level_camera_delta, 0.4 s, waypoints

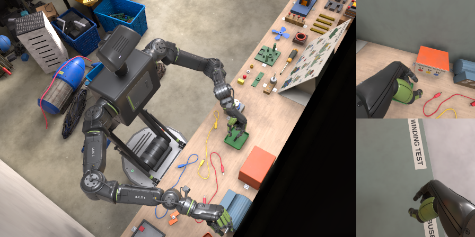R 48 1163 181, 48 53 -70, 86 -46 24, 11, tips 15 28 124, 15 65 125, 6 44 74, -10 41 66, -21 39 59. L 127 1324 631, -26 78 -57, -96 -28 7, 11, tips 15 -28 124, 15 -65 125, 6 -43 74, -10 -40 66, -21 -39 59. Base. Camera 1492, -9 87 48, 99 10 0

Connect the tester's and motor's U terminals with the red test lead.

R483610524554501521501t500500500i500500500m500500499r500500500l500500500 L483546476511494495499t500500500i499500500m500500500r500500500l500500500 B500500500
